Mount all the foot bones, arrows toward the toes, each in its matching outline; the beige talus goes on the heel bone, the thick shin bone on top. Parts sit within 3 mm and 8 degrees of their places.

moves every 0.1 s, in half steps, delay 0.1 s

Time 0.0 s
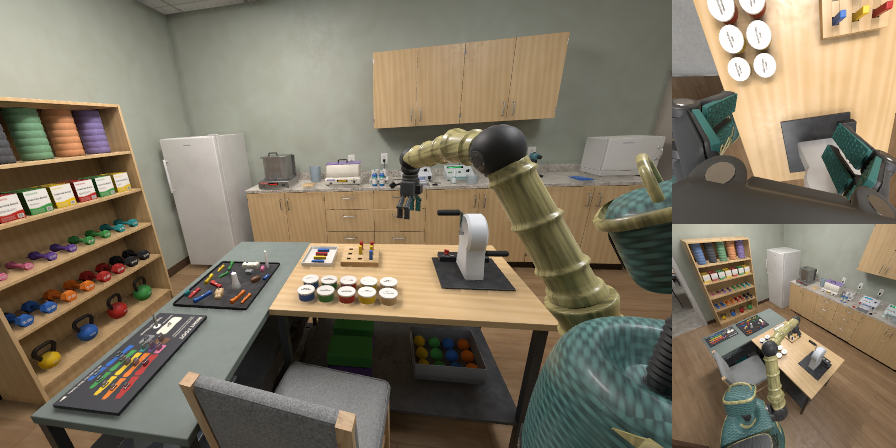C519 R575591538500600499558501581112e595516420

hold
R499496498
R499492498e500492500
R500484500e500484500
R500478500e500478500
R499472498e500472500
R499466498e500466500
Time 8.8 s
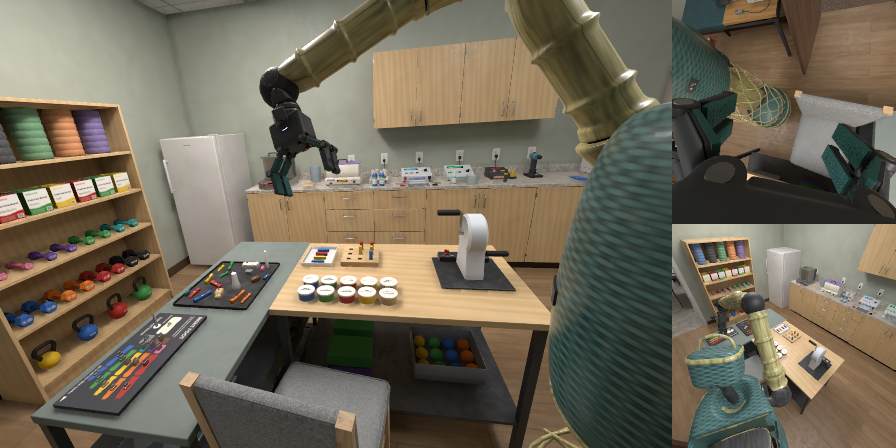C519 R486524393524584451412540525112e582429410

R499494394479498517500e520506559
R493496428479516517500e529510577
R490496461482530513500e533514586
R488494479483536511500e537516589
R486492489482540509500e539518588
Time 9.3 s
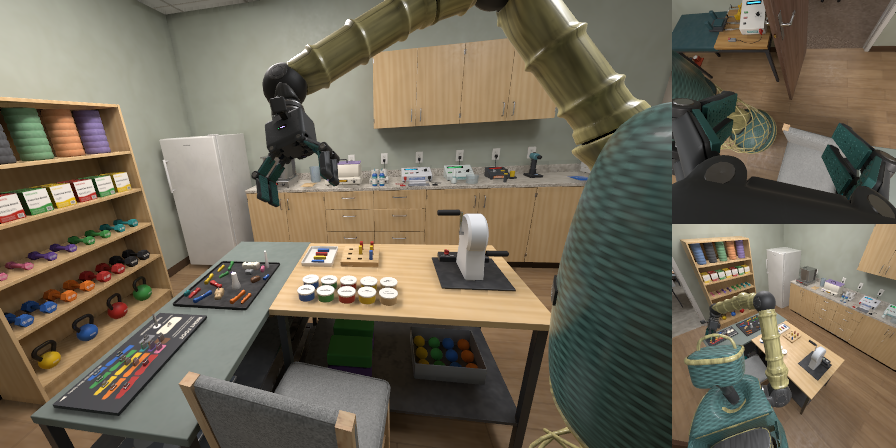C519 R484523371508577437409532527112e588431425

R485488496481542507500e542522586
R486484503479544508500e544526585
R487482509478544506500e546530584
R488476512476544505500e545532583
R490472516475544503500e549534581
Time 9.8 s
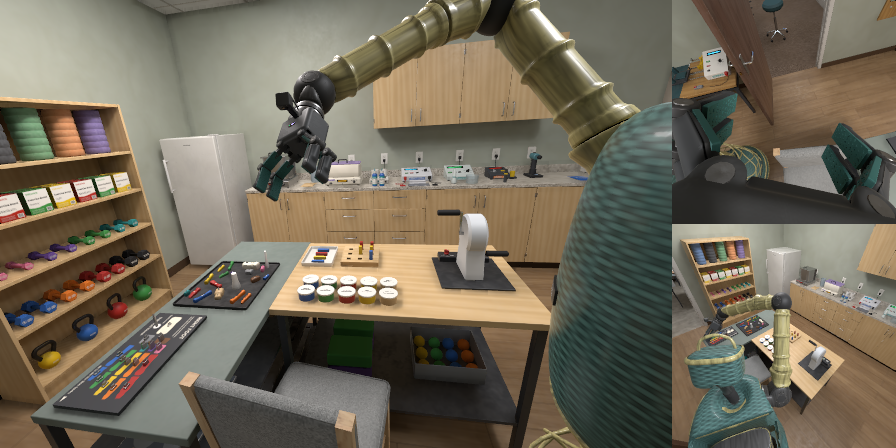C519 R480519370477565427423534555112e598437446

R492470520474546502500e550538578
R494466525471546501500e550542576
R498460532470544502500e554544574
R501458538468544502500e556548573
R503458543466544503500e556550568
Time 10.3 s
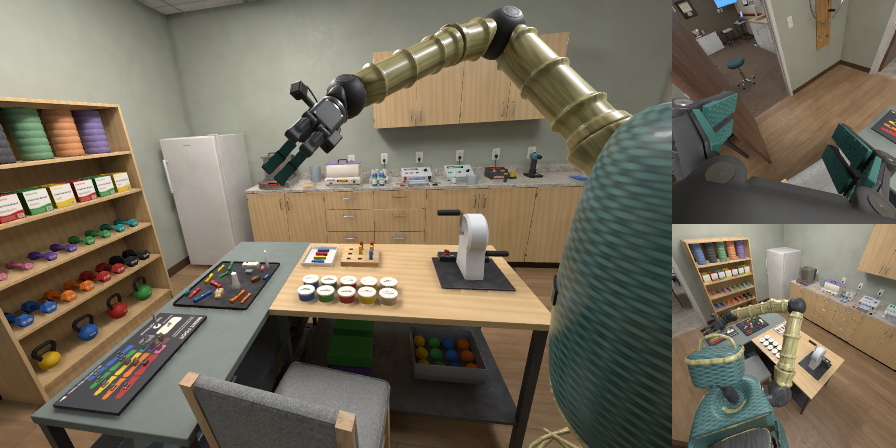C519 R479509377445545430450550571112e612447466

R505458551464544504500e557552566
R506456562463546502500e558554563
R508458572463548502500e557554557
R509464578464548504500e553552550
R509474587466548503500e548550543
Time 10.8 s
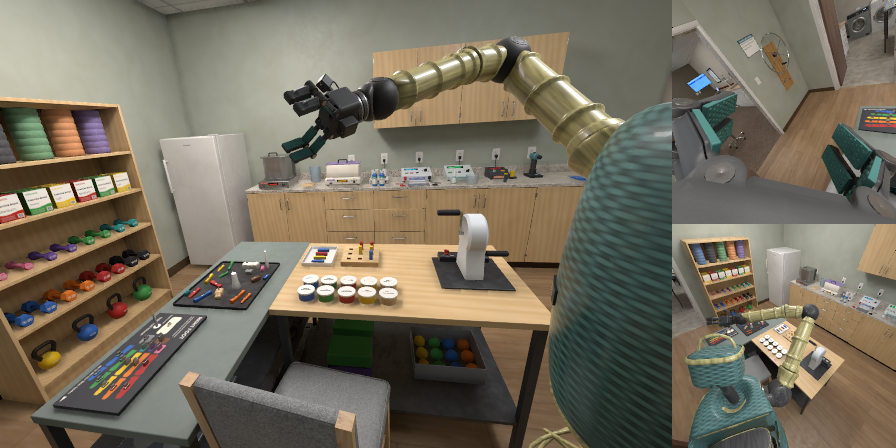C519 R481498394417522450480573566112e628460483

R510480593468548502500e545548538
R514492600469550500500e541544533
R519502602472550498500e538540528
R526510603474550497500e536538524
R533518604478550495500e536538523
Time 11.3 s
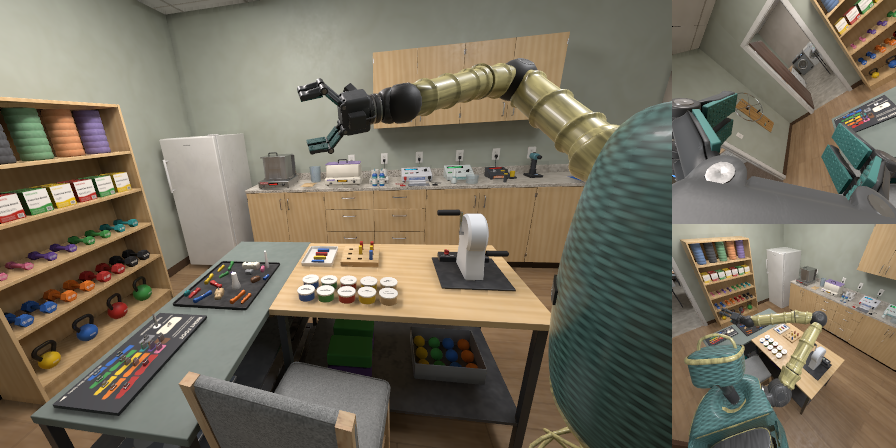C519 R485495421402512488506589545112e641472492

R539524601481550494500e532534520
R542530595484548490500e525530514
R544536581492544484500e517524512
R539540566504540476500e497518508
R527542538516530465500e475508503
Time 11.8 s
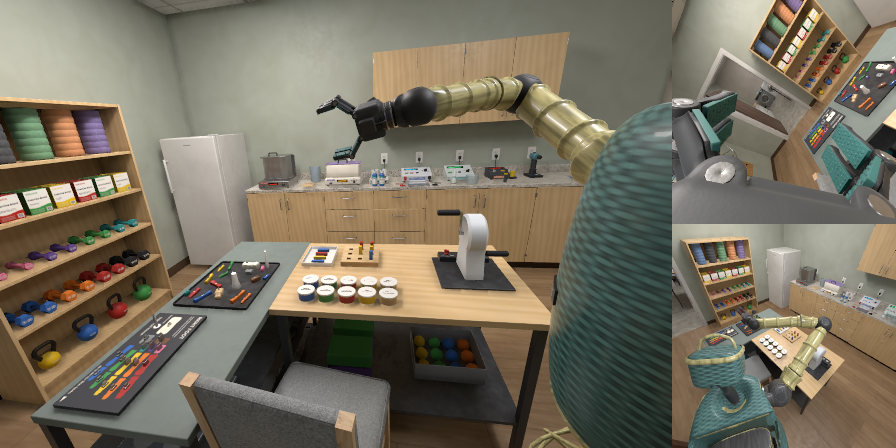C519 R498503447407523528530592524112e650482498

R511540508524514457500e457498499
R496530487525502456500e446492495
R489524474526494458500e443488492
R490522465524486459500e445490492
R490520461523482460500e446492491
